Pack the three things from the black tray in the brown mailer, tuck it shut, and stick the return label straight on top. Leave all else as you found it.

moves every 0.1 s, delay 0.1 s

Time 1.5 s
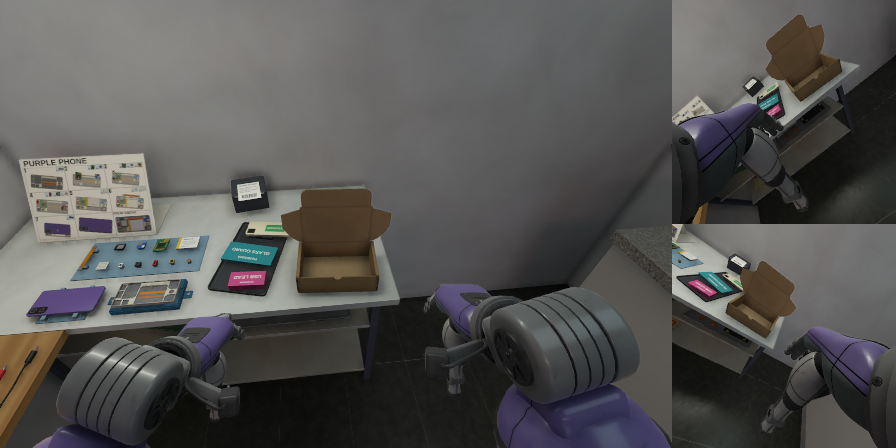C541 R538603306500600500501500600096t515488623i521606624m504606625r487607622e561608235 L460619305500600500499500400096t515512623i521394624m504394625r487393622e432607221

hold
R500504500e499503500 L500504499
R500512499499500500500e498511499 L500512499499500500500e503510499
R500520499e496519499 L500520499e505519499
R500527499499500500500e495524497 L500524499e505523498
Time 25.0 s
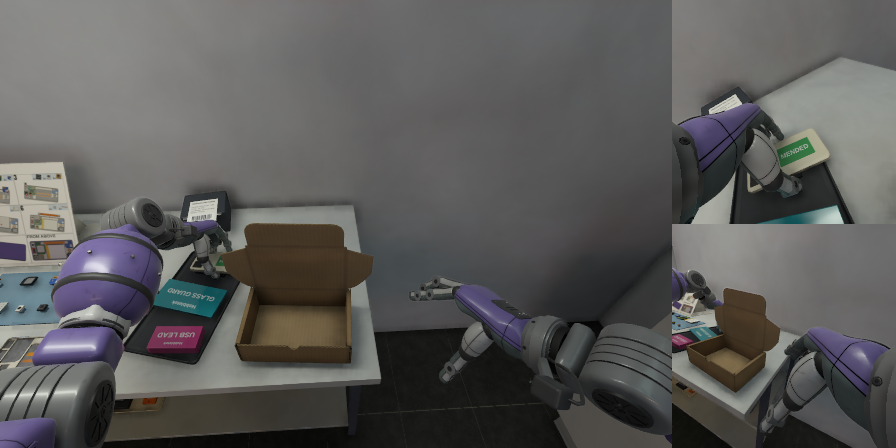C541 R536606312450585514481474595096t515488623i521606624m504606625r487607622e616570227 L437630371525597494492496400045t515494624i515412626m506456575r490460566e432583277

hold
Lt500496501i500501500
Lt500493501i500504500
Lt500494500
Lt500497500i500504500
Lt500498500i500498500
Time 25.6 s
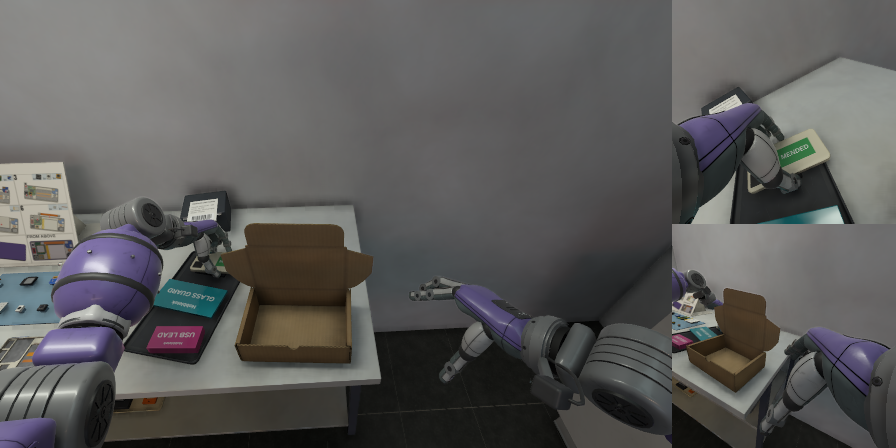C541 R536606312450585514481474595096t515488623i521606624m504606625r487607622e616570227 L437630371525597494492496400038t515489625i515415626m506456575r490460566e432583277

Lt500496500i500505500m500500499r500500499
Lt501490499i501512499m500500497r500500497
Lt501484498i502518498
Lm500500497r500500497
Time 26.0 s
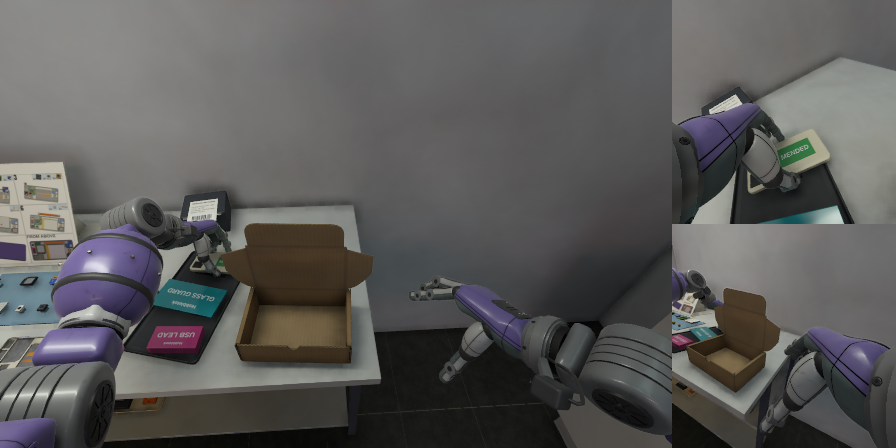C541 R536606312450585514481474595096t515488623i521606624m504606625r487607622e616570227 L437630371525597494492496400036t515487625i515417625m506456572r490460564e432583277

L500497500t501481497i501518498m500500497r500500497
L500492499m500500497r500500497
L499483497m500500497r500500497
L497476493t501483497i502518497m500500497r500500497
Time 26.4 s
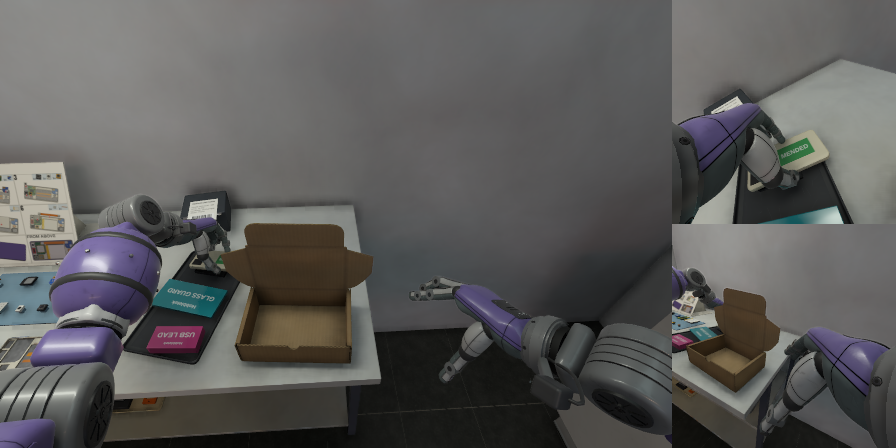C541 R536606312450585514481474595096t515488623i521606624m504606625r487607622e616570227 L437627370525597494492496400030t516483624i515420625m506456569r490460560e432584276

L493469485
L490469474501499500500m500500497r500499498
L488476462
L489485452501499499500i501519497m500500497r500499498
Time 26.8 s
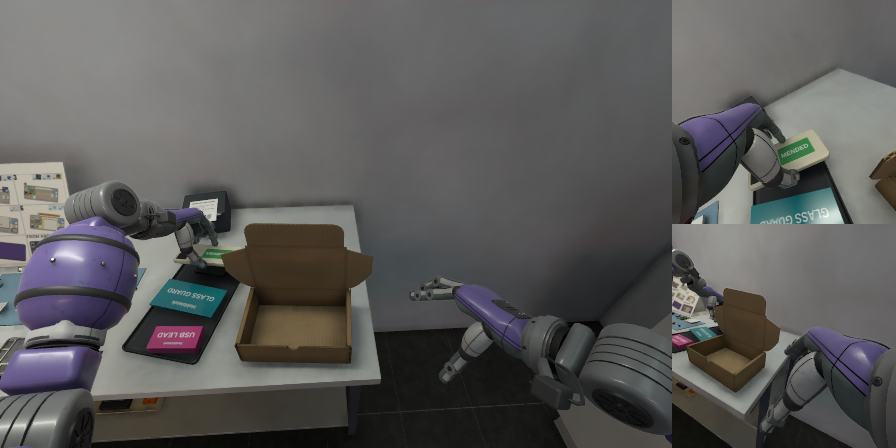C541 R536606312450585514481474595096t515488623i521606624m504606625r487607622e616570227 L434616363525597496493498400030t516483624i516420625m506456566r490459558e428587271

L492493446500498499500
L498497445
L507499450500499500500t500484497m500499499r499498499e501520458
L518500460
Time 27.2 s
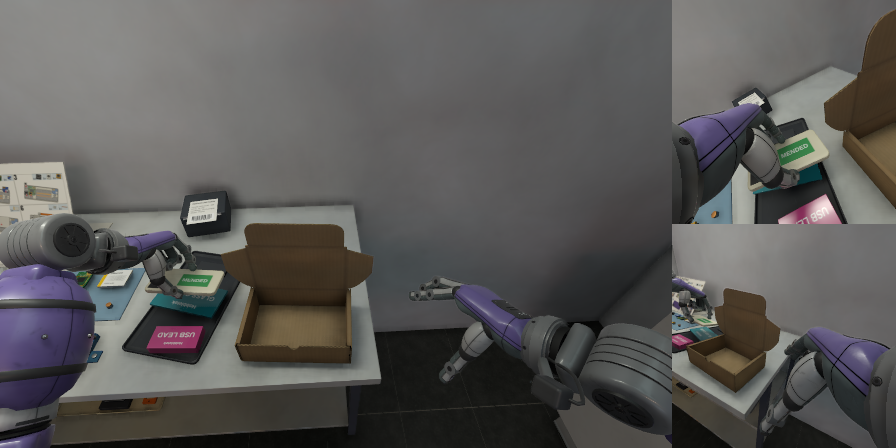C541 R536606312450585514481474595096t515488623i521606624m504606625r487607622e616570227 L432613338525597498495499400030t516483624i515420625m506456563r490458556e424599249

L533500475500499499500
L545500486
L553500494
L555500497500500500500
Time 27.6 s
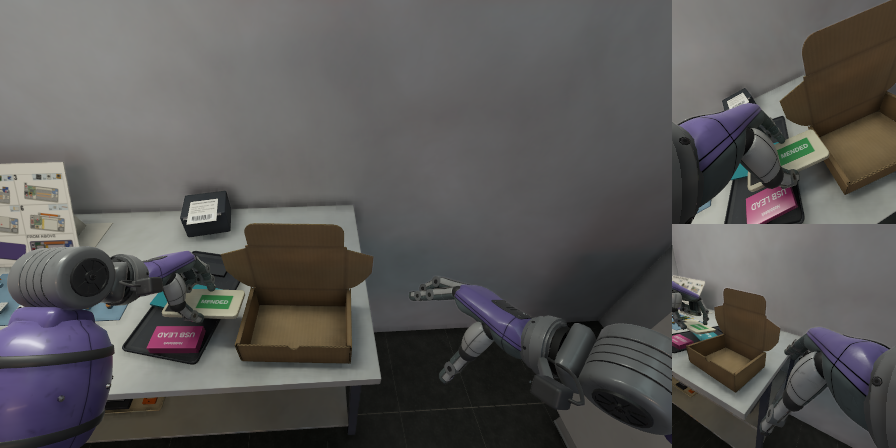C541 R536606312450586514481474595096t515488623i521606624m504606625r487607622e616570227 L446613331526597499497499400031t516483624i515420625m506455563r489457555e429603243

L557499499e519504504
L556499499e509500506
L552500499e505499508
L545500499e502497510
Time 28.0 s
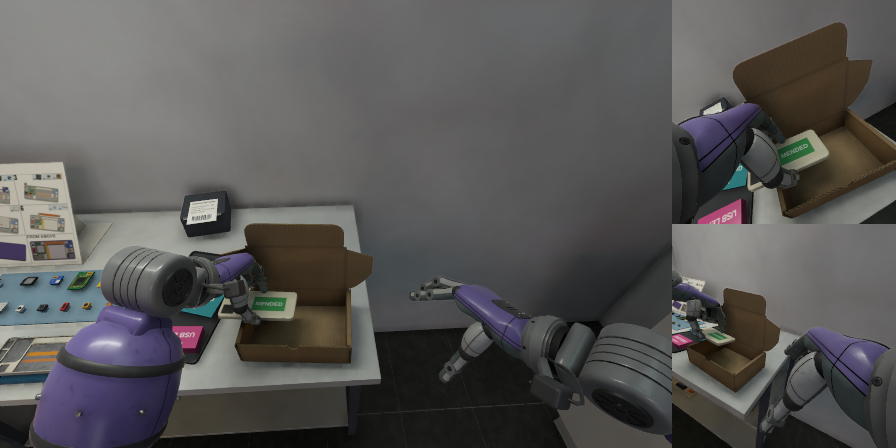C541 R536606312450586514481474595096t515488623i521606624m504606625r487607622e616570227 L470614330525597499497500400031t516483624i515420625m506455563r489457555e437604244

L535499499e503498509
L522499499e506500505
L511499499500499499500e506501501
L503500500
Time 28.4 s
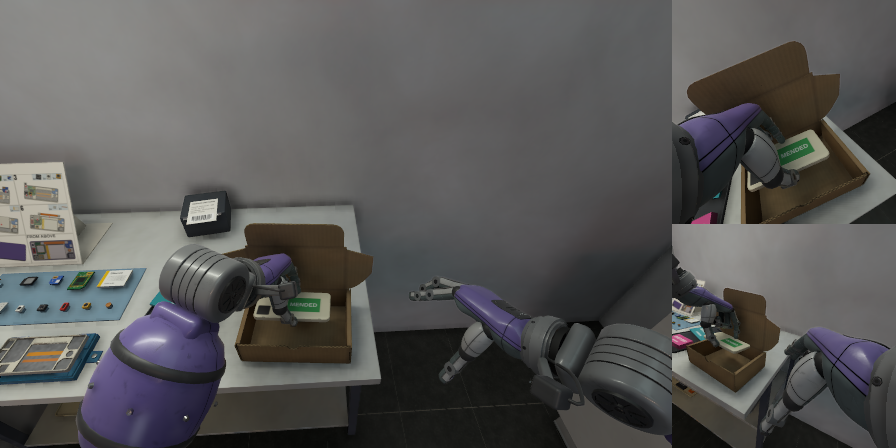C541 R536606312450586514481474595096t515488623i521606624m504606625r487607622e616570227 L483613330526597499497500400031t516483624i515420625m506455563r489457555e439604248

hold
hold
L499507500
L500517501
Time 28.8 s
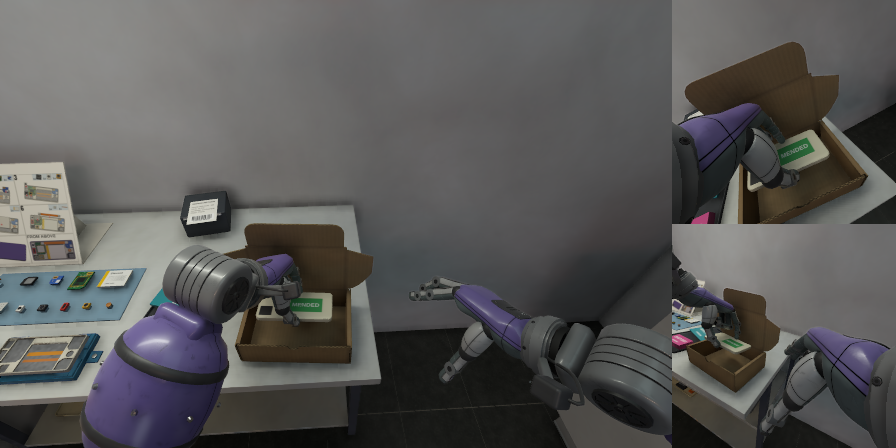C541 R536606312450585514481474595096t515488623i521606624m504606625r487607622e616570227 L484615330526596499498500400031t516483624i515420625m506455563r489457555e439604247

L500528501
L500533501
L500530500t499484497
L500522500
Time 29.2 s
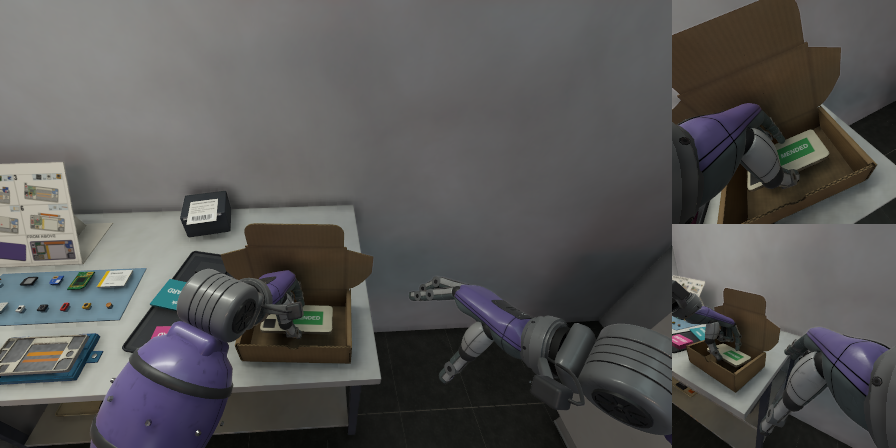C541 R536606312450586514481474595096t515488623i521606624m504606625r487607622e616570227 L484627330526597499498500400031t516483624i515420625m506455563r489457555e439605242

L500514500
L500508500
hold
hold
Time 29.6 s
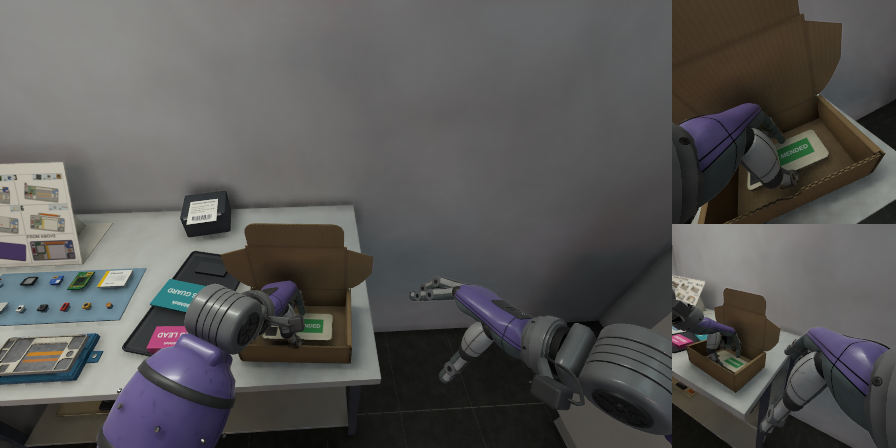C541 R536606312450585514481474595096t515488623i521606624m504606625r487607622e616570227 L484631331526596499498500400031t515483624i515420625m506455563r489457555e439606241

L500501500t500488498i501514498
Lt500496500i500505500
Lt500501500i500499500
Lt500501500i500498500
Lt500502500i500497500
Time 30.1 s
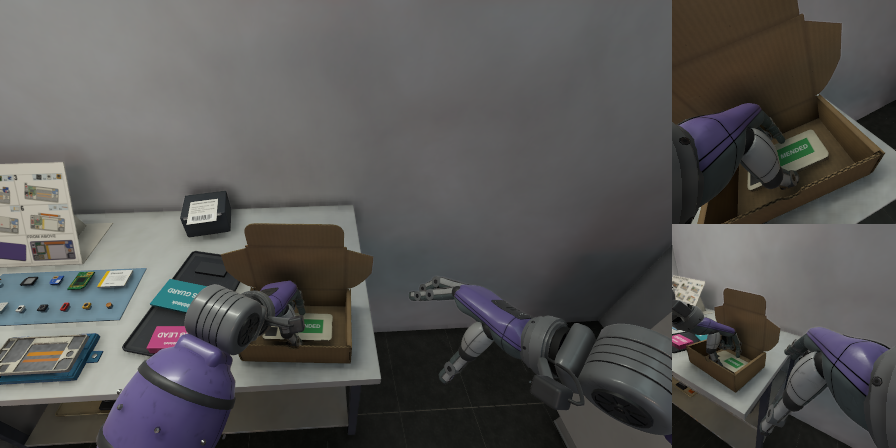C541 R536606312450585514481474595096t515488623i521606624m504606625r487607622e616570227 L484631331526596500498500400032t514485624i515420625m506455563r489457555e439606241

Lt500503500i500496500
Lt500507500i500492500m500501502r500501502
Lt500507500i500491500m500501506r500501505
Li500490500m500502507
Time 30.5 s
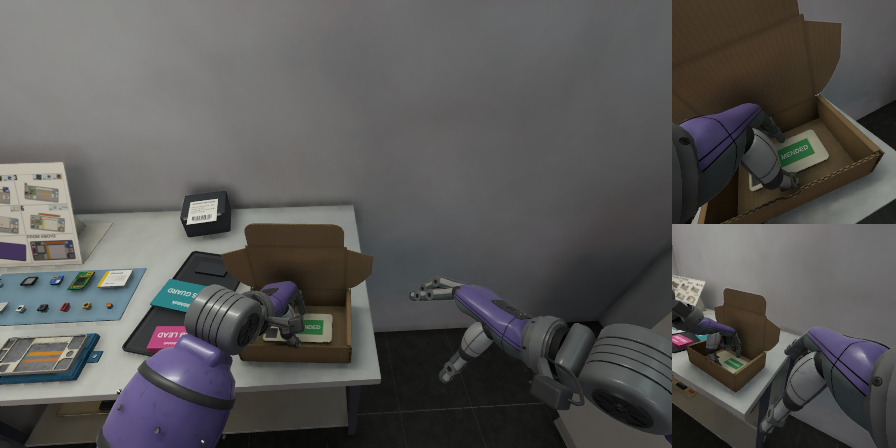C541 R536606312450585514481474595096t515488623i521606624m504606625r487607622e616570227 L484631330526596499498500400039t514489624i515416625m506456564r489457557e439606241

Li500496500m500501507r500501505
L500499500i500502500m500500505r501501505
L500493500i500504500m500499504r501501504
L500485500r500501503
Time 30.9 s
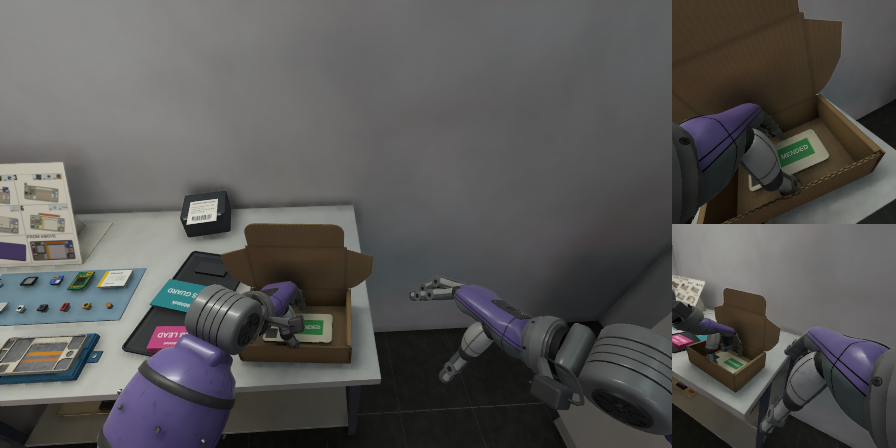C541 R536606312450585514481474595096t515488623i521606624m504606625r487607622e616570227 L484631330526597499498500400044t515493624i515411625m506457572r490459563e439606241

L499473500r500501502
L496464500500500501500
L487464501500501502500
L475470501500503503500
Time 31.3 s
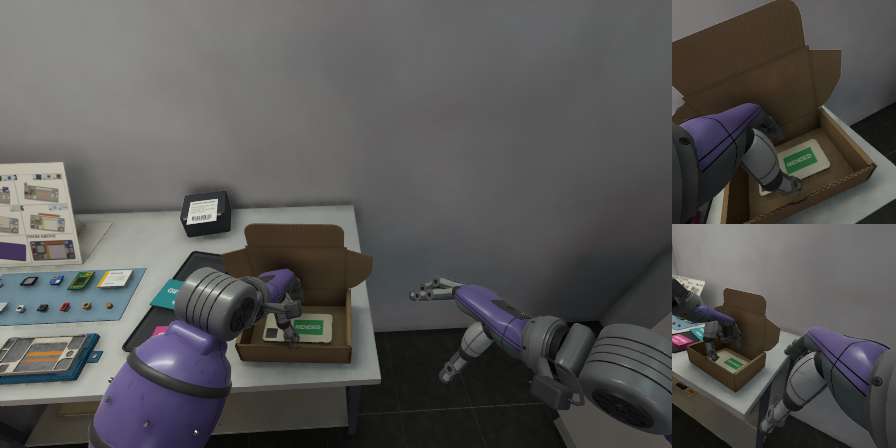C541 R536606312450585514481474595096t515488623i521606624m504606625r487607622e616570227 L482619330525597499498500400044t515493624i515413625m506456574r490460566e438604246

L462483500500504504500
L452493501501504505500
L447500501501505506500
L446501501501505506500
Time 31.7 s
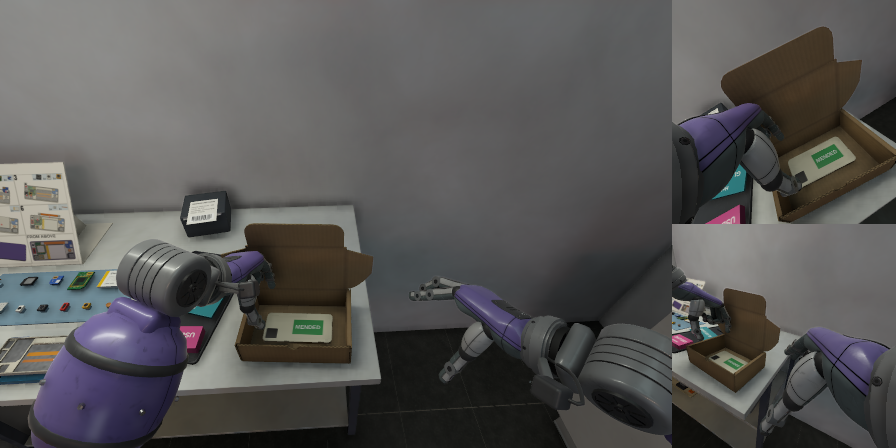C541 R536606312450585514481474595096t515488623i521606624m504606625r487607622e616570227 L465613331519598499492501400044t515493624i515413625m506456574r490460566e426600246

L445502502501505506500
L446503504500505507500
L452505511500505507500
L458508520501505506500
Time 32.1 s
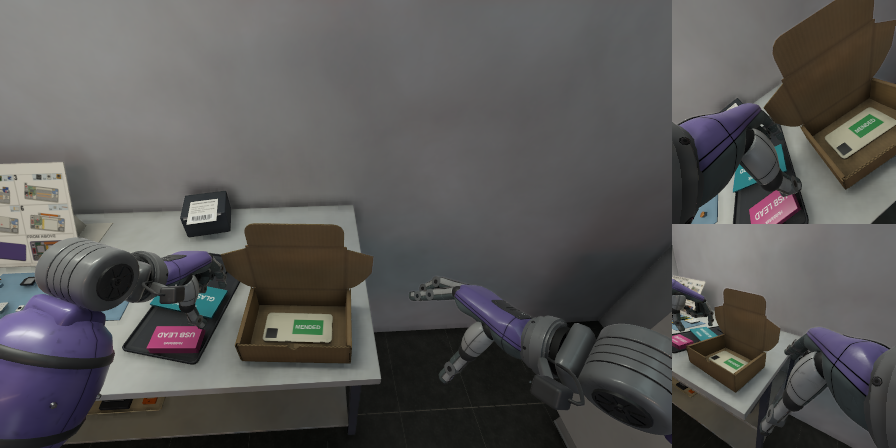C541 R536606312450585514481474595096t515488623i521606624m504606625r487607622e616570227 L442614332509600499484500401044t515493624i515413625m506456574r490460566e413595244

L467510528501505506500
L476511532501504505500
L485509527501503504500
L491506517501501503500
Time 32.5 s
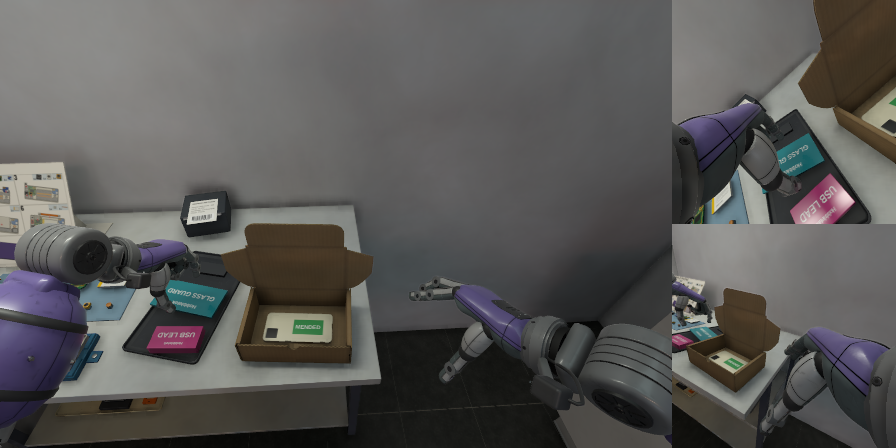C541 R536606312450586514481474595096t515488623i521606624m504606625r487607622e616570227 L429618344502600499478500403044t515493624i515413625m506456574r490460566e411590252

L496503508
L499501503
hold
hold
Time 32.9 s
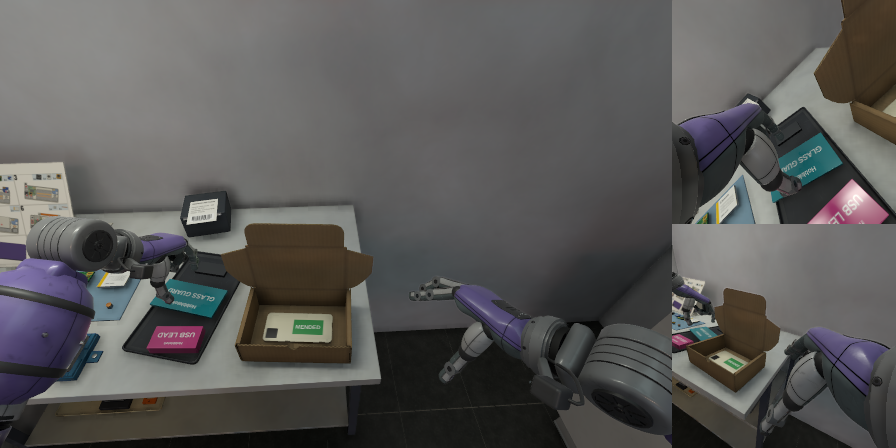C541 R536606312450585514481474595096t515488623i521606624m504606625r487607622e616570227 L427619347500600500477500403044t515493624i515413625m506456574r490460566e411590253

L501506499t501503500i500498500
L501512499t501504500i500496500
L500517500t500504500
L500519501
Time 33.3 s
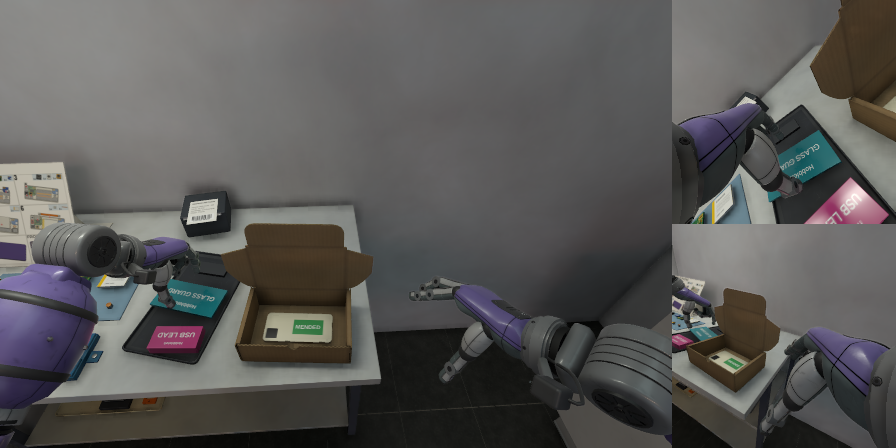C541 R536606312450585514481474595096t515488623i521606624m504606625r487607622e616570227 L427622347500600500477500403048t515496624i515410625m506456574r490460566e411590253

L500518500
L500516500
L500512500
L500508500
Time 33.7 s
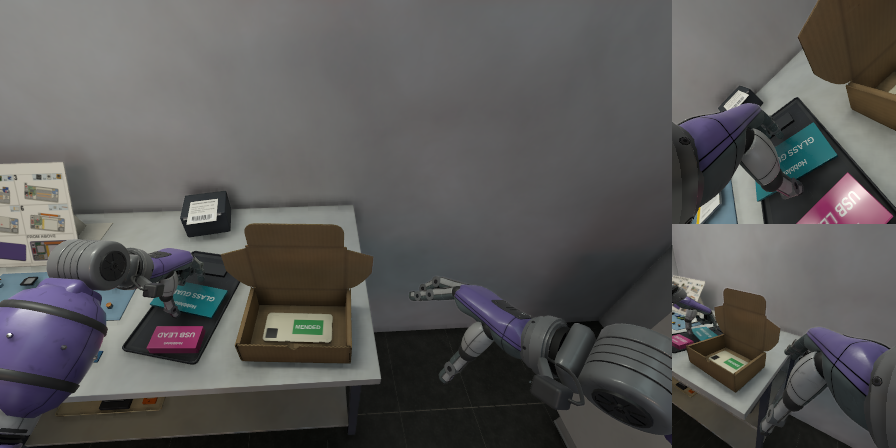C541 R536606312450586514481474595096t515488623i521606624m504606625r487607622e616570227 L427630347500600500477500403050t515497624i515409625m506456574r490460566e413592251

hold
hold
hold
L500500500t500494500i500505500
hold
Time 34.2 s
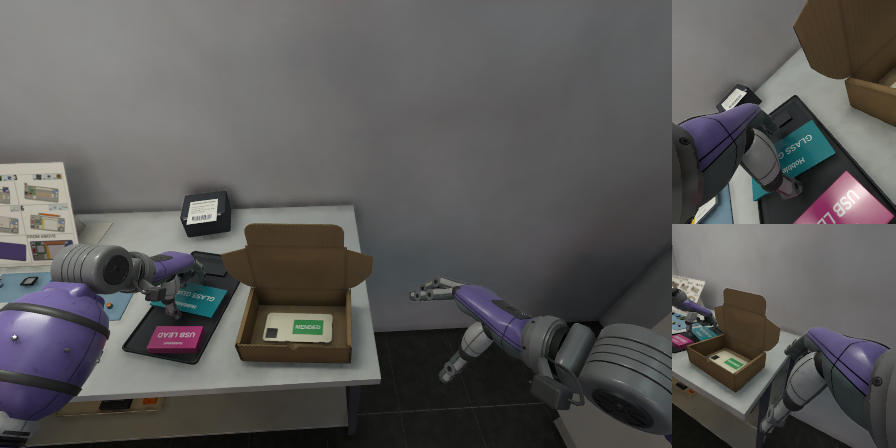C541 R536606312450585514481474595096t515488623i521606624m504606625r487607622e616570227 L427631347500600500477500403049t515497624i515409625m506456574r490460566e413592251

Lt500494500i500505500
Lt500495500i500505500
Lt500497500i500503500
Lt501492500i501509500m500500498r500500498
Lt501486500i501514500m500500497r500500497
Lt501485499i501515499m500500497r500500497
L500498500t501484499i501515499m500500497r500500497
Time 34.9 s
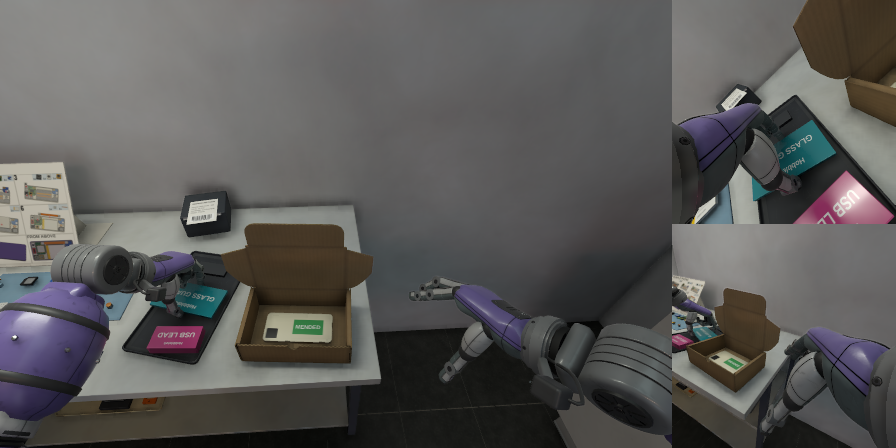C541 R536606312450585514481474595096t515488623i521606624m504606625r487607622e616570227 L427631347500600500477500403040t515491624i515415626m506456572r490460564e413592251

L500495500m500500497r500500497
L500488499m500500497r500500497
L501479496m500500497r500500497
L502472488500499500500
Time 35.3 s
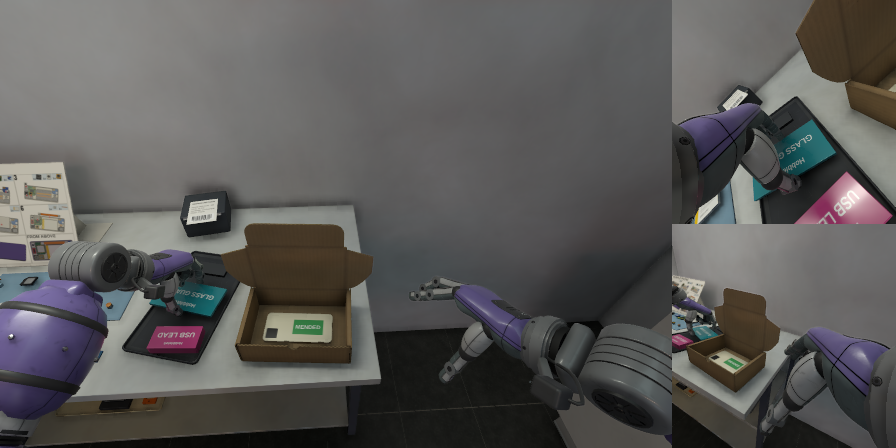C541 R536606312450585514481474595096t515488623i521606624m504606625r487607622e616570227 L427628347500600500477500403040t515491624i515416625m506456568r490460560e412591251

L505469478500497500500m500500497r500499497
L511473470500495500500
L520481468499494500500m500500497
L532489474499494500500m500499498r500499499
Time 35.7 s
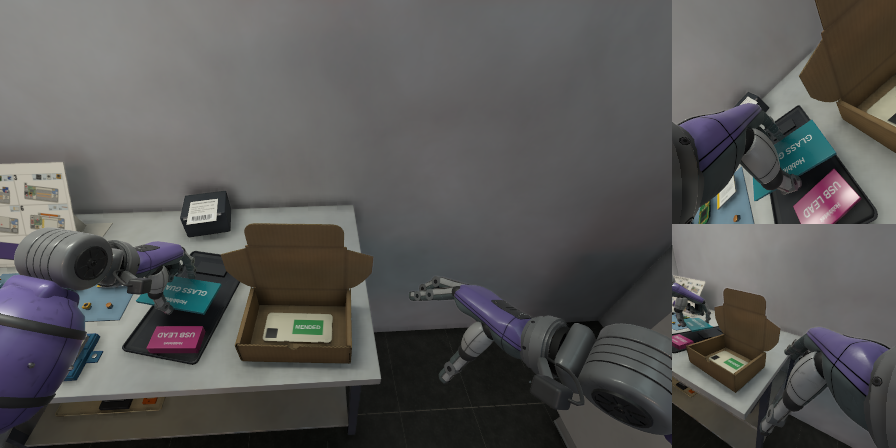C541 R536606312450585514481474595096t515488623i521606624m504606625r487607622e616570227 L430617339500600501481501402040t515491624i515416625m506456565r490459557e409592246

L544494484500495500500
L552498492500496500500
L556499497499496499500r500499499
L558499499499496499500
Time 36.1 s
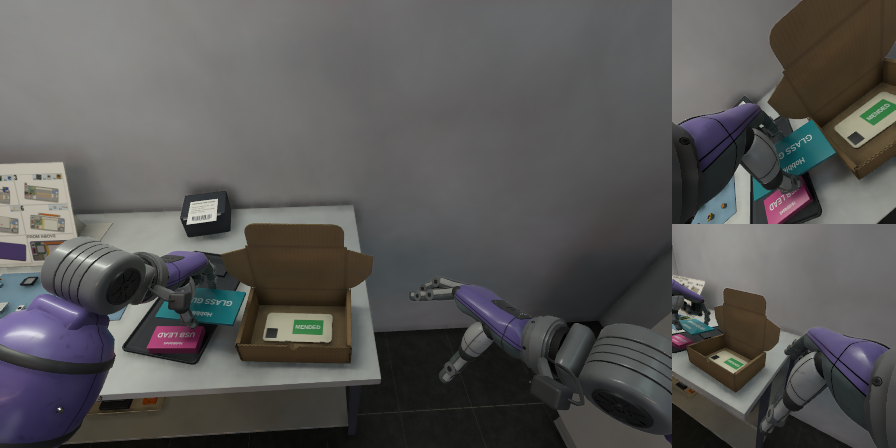C541 R536606312450586514481474595096t515488623i521606624m504606625r487607622e616570227 L449614331500600500490500401040t515491624i515416625m506455563r490458556e420598246

L558499499500497500500
L555500499500497500500
L549500499500497500500
L540500499500497500500
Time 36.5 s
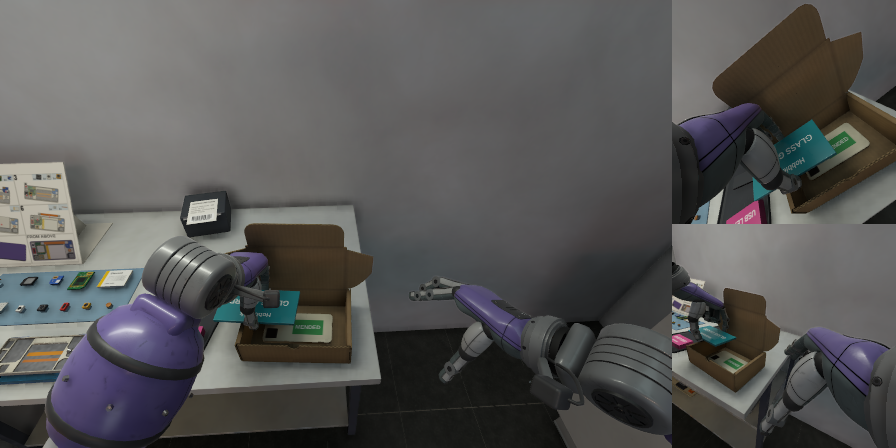C541 R536606312450586514481474595096t515488623i521606624m504606625r487607622e616570227 L473614330500600500495500400040t515491624i515416625m506455563r490457555e435601253

L529500499e513499510
L516500500e500496509
Le497497505
hold
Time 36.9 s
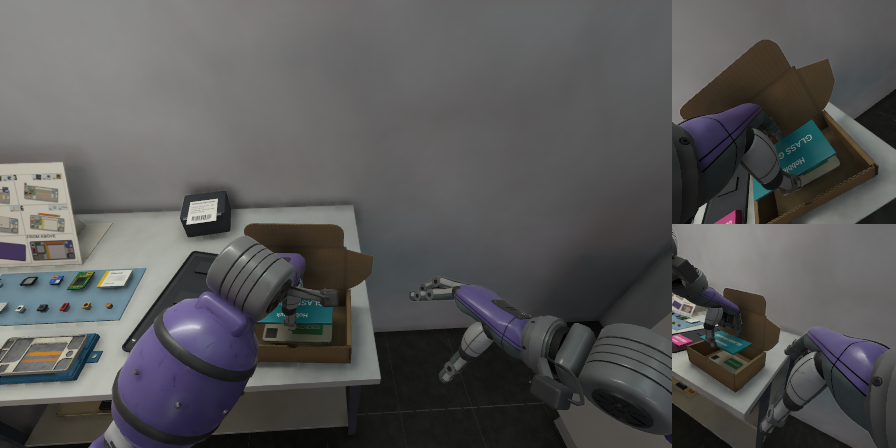C541 R536606312450585514481474595096t515488623i521606624m504606625r487607622e616570227 L484614330500600500497500400040t515491624i515416625m506455563r490457555e439600256

hold
hold
L500508500
L500517500
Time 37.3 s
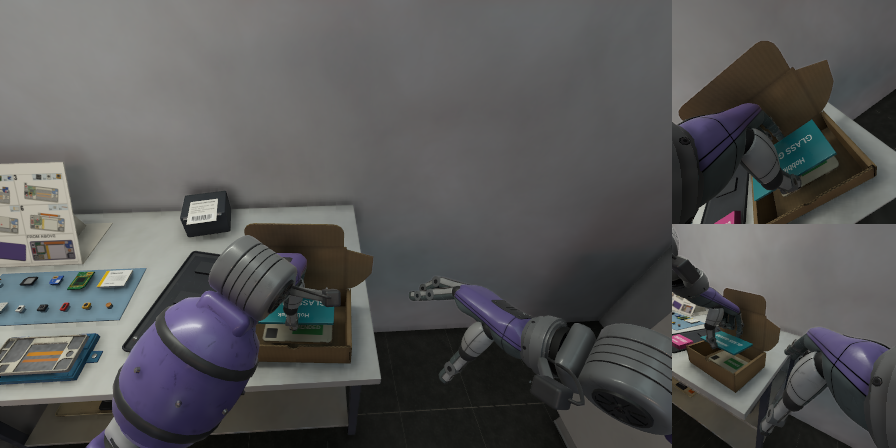C541 R536606312450585514481474595096t515488623i521606624m504606625r487607622e616570227 L484615330500600500497500400040t515491624i515416625m506455563r490457555e439600255

L500527501500499500500
L500532501
L500530500
L500522500
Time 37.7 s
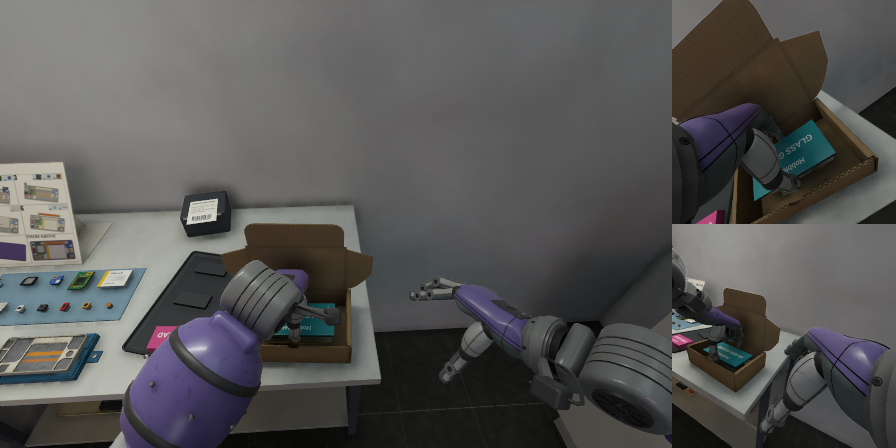C541 R536606312450586514481474595096t515488623i521606624m504606625r487607622e616570227 L484627330500600500498500400040t515491624i515416625m506455563r490457555e438602250

L500514500
L500507500
hold
hold
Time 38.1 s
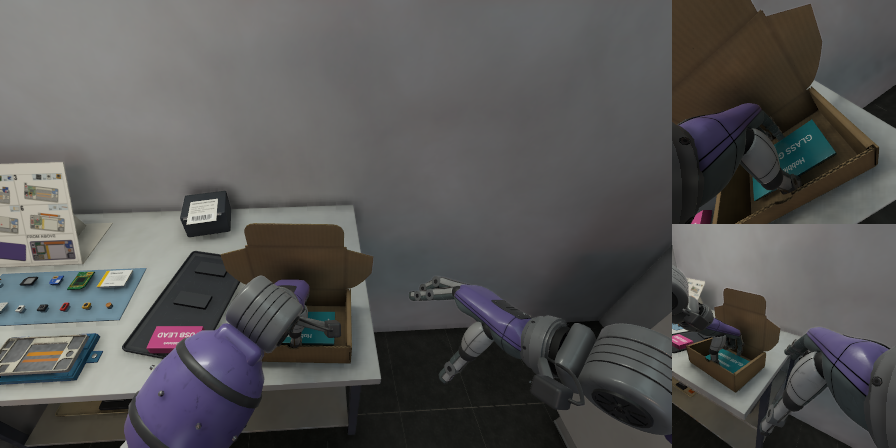C541 R536606312450586514481474595096t515488623i521606624m504606625r487607622e616570227 L484631330500600500498500400040t515491624i515416625m506455563r490457555e438603249

L500500500
hold
Lt501488499i500511499
Lt500496500i500504500
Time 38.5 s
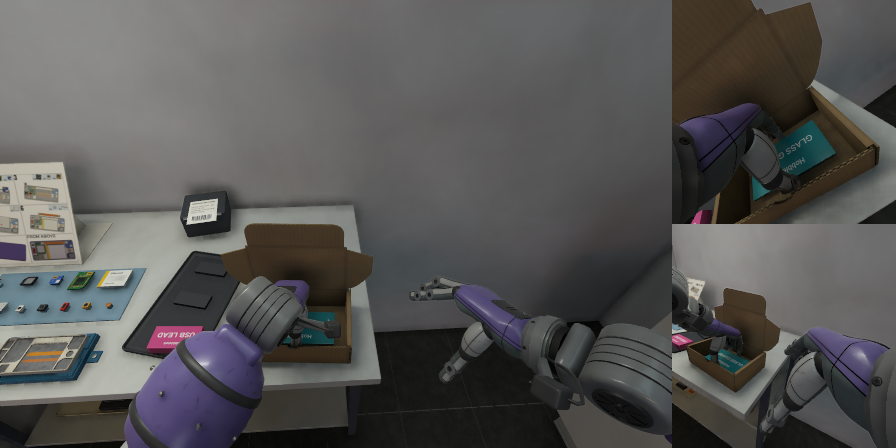C541 R536606312450585514481474595096t515488623i521606624m504606625r487607622e616570227 L484631330500600500498500400041t515491624i515415625m506455563r490457555e438603249

Lt500501500i500499500
Lt500501500
Lt500502500i500498500
Lt500502500i500498500
Lt500502500i500498500
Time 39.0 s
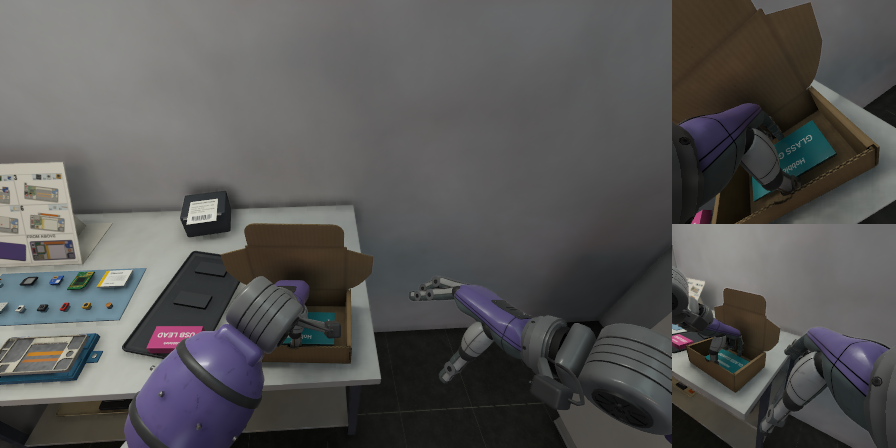C541 R536606312450585514481474595096t515488623i521606624m504606625r487607622e616570227 L484631330500600500498500400045t515494624i515412625m506455563r490457555e438603249

Lt500502500m500501502r500501502
L500499500i500499500m500501506r500501505
L500493500r500501506
L499485500m500500506r500501505
L498473500m500500506r500501505
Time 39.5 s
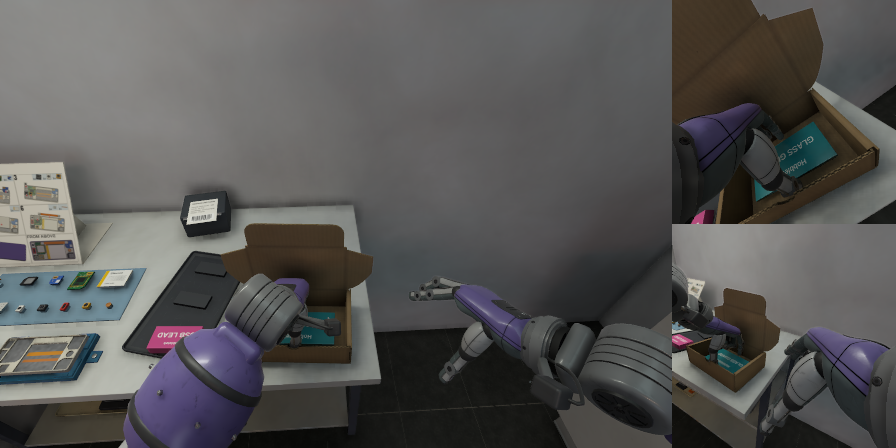C541 R536606312450585514481474595096t515488623i521606624m504606625r487607622e616570227 L484628330500600500498500400047t515495624i515411625m506456569r490459561e438603250

L495464500r500501504
L486465499r500501503e490493512
L473472498m500500501
L460485498r500500501
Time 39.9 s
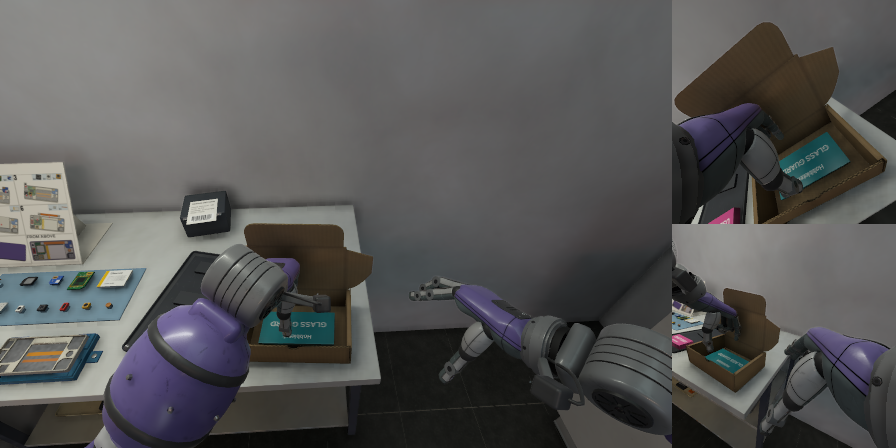C541 R536606312450585514481474595096t515488623i521606624m504606625r487607622e616570227 L480615330500600500498500400047t515495624i515411625m506456574r490460565e436601254

L449495498499499500500
L445501497
L443502496499499500500
L443503496
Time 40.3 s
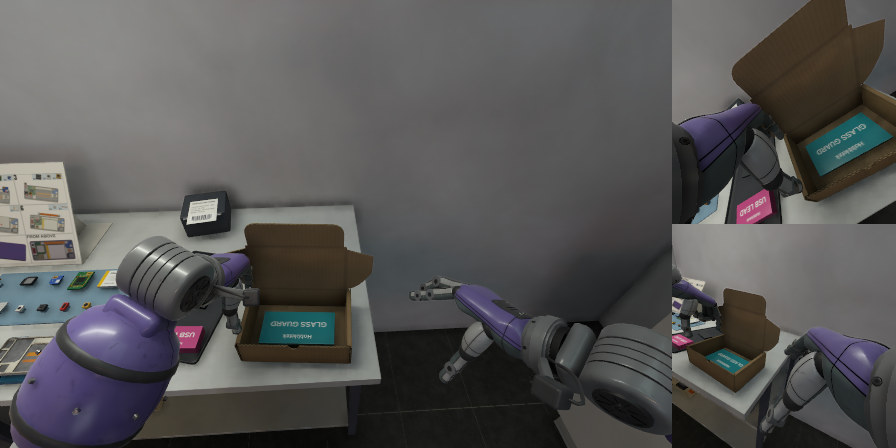C541 R536606312450585514481474595096t515488623i521606624m504606625r487607622e616570227 L458613329500600499499499400047t515495624i515411625m506456574r490460566e424598249

L445504496
L451508494499499500500
L458511492
L471511493
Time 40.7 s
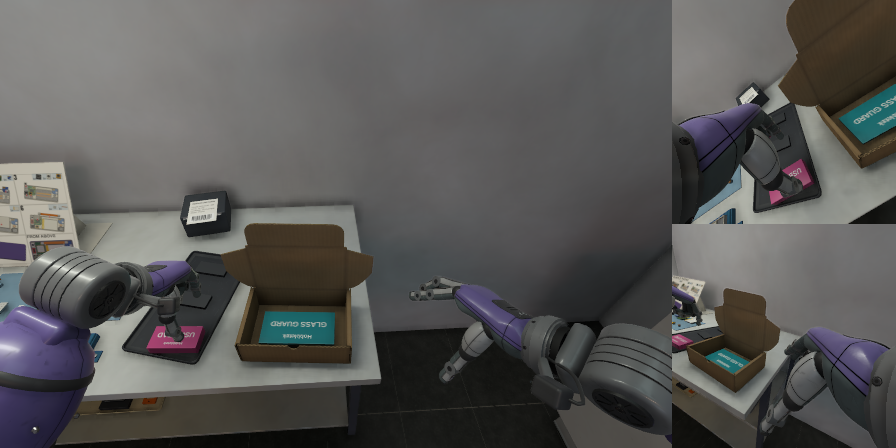C541 R536606312450585514481474595096t515488623i521606624m504606625r487607622e616570227 L434616326501600498500498400047t515495624i515411625m506456574r490460566e408594237

L482509495
L492506497
hold
hold
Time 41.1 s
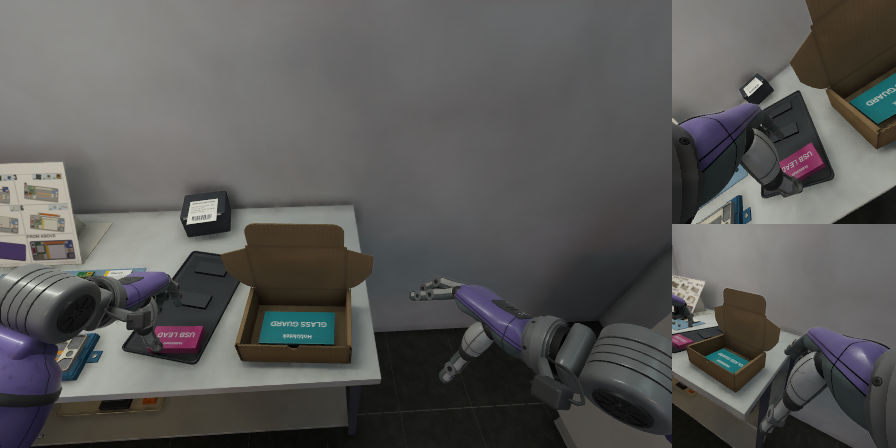C541 R536606312450585514481474595096t515488623i521606624m504606625r487607622e616570227 L429619325500600498500498400047t515495624i515411625m506456574r490460566e406593234

hold
L500505500t500495500i500505500
L500512500t500491500
L500518500t500496500i500505500
L500520500t500497500i500505500
